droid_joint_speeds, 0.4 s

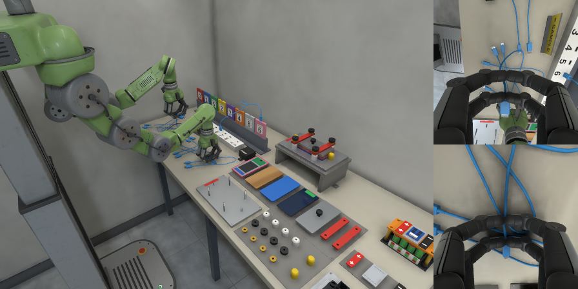R joints -20 28 3 66 139 120 160, 554 -21 800, 0 0 -100, 100 0 0, 0, tips 18 -8 130, 18 5 131, -18 7 131, -18 -8 131. L joints -5 -18 84 52 117 151 -51, 499 162 983, 6 0 -100, 99 11 5, 0, tips 18 6 131, 18 -4 131, -18 -8 131, -18 7 131. Torso joints 738. Base. Camera 28 -934 1557, 45 71 -54, 83 -56 -5

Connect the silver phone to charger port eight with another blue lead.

[0.00, -0.03, 0.05, 0.06, -0.07, 0.13, -0.07, 1.00, 0.000, -0.001, -0.001, 0.000, 0.003, 0.002, 0.000, 0.001, 0.001, 0.000, -0.001, 0.001, 0.00, -0.01, 0.00, 0.00, 0.00, 0.00, 0.00, 1.00, 0.000, 0.000, 0.000, 0.000, 0.000, 0.000, 0.000, 0.000, 0.000, 0.000, 0.000, 0.000, 0.000, 0.000, 0.000, 0.000]
